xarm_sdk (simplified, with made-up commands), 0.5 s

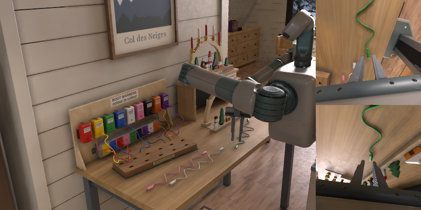R 480 -460 54, 20 -46 -87, 91 41 0, 26. L 362 -95 52, -9 25 -96, -94 -33 0, 26. Base. Camera -397 1284 784, 65 -69 -32, -74 -68 -5
right.set_servo_cartesian([479.8, -460.4, 54.2, -179.9, 30.0, 114.3])
right.set_gripper_position(171)
left.set_servo_cartesian([362.2, -94.5, 52.4, -180.0, 15.3, -70.7])
left.set_gripper_position(175)
base.move(0.0, 0.0, 0.0)

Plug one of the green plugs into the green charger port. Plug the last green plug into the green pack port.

right.set_servo_cartesian([488.0, -459.5, 18.7, -180.0, 30.0, 118.5])
left.set_servo_cartesian([361.1, -94.1, 17.7, -179.6, 14.9, -73.2])
